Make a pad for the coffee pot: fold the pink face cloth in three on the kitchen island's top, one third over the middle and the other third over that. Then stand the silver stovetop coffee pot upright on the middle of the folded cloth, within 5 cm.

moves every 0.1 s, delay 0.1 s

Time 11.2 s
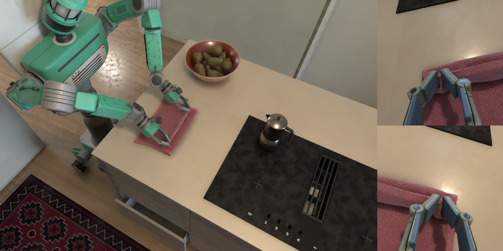C556 R473776417568565466455500411005e387677406 L498776465568565465454500411005e453671533

R494500500500501500518 L496500504500500500518
R494497499 L496498505500500500500
R493496501500500501527 L496496506500500500523
R491495501501500502500 L494495506501500502500
R490493501502500504500 L494492507502499504500
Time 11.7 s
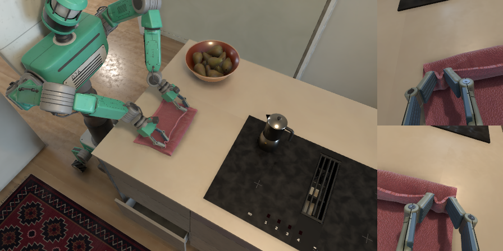C556 R469776417568565466455500411035e386677404 L495776467568565465454500411025e454671534

R489490501503500506500 L492489508503499507500
R485487504503500508500 L488486510503500508500
R477485509503500507500 L478485512503500507500
R468487514503500506500 L468487515503500506500
R459492516503500506500 L460492518503500506500e482481504
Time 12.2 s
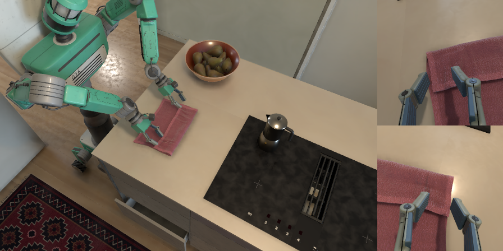C556 R461771420561573470455500411038e381669406 L488771472560574469455499411038e449662538

R456498517503500507500 L458498519504500506500
R460504517503501507500 L460505518504500506500
R465509515502501506500 L465510515503500506500
R473512512502500504500 L473512513
R480511509 L481510509501500502500
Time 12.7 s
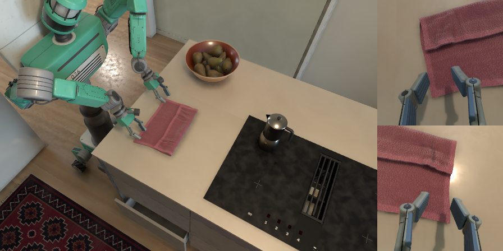C556 R441772428552581473455500411038e374662406 L469772481552581473455500411038e442655540

R489506505 L490506505
L496501502500500501500
hold
hold
hold
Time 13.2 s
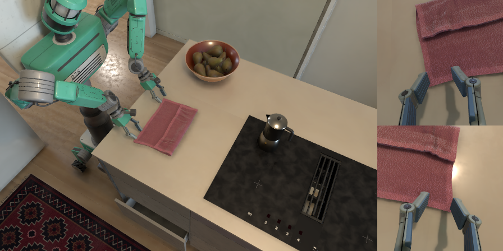C556 R437775430552582474455500411038e375664405 L465775483551582474455500411038e443656539

hold
L500499500
R500499500
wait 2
R499498501
hold
R499503501 L500504501
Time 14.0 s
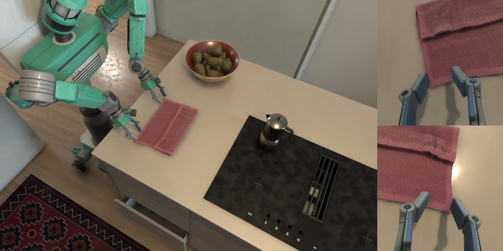C556 R437775429552582474455500411038e375664405 L465775483551582474455500411038e443657539

R499510501500500501500 L501511502
R500515501 L501516502
R500515500 L501515502
R499513501 L500512502
R498509501500500500491 L499509501500500500490
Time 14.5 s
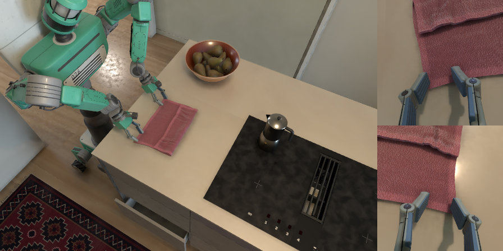C556 R438782429551582474455500411038e379668404 L466781483551582474455500411038e447661537

R499505501 L498506500
R499503502500500500490e504503503 L498503500501500500490
R500503503 L498502499
R501503504 L498502498500500500490
R501503503500500501490 L498502497500500500490
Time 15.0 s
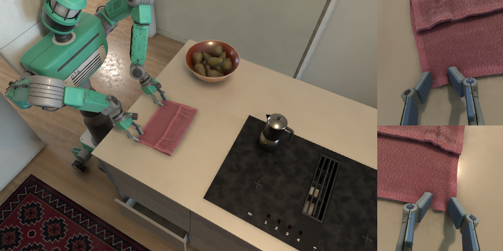C556 R438783430551582474455500411028e381670404 L465783483551582474455500411029e448664535

R501503504500500501490 L498502497500501500490
R501503503500500501491 L498502497
R501502503500500501491 L498502497500500501490
R500502502500501501495 L498502498500500501490
R500502501500500500495 L499502500500500500494
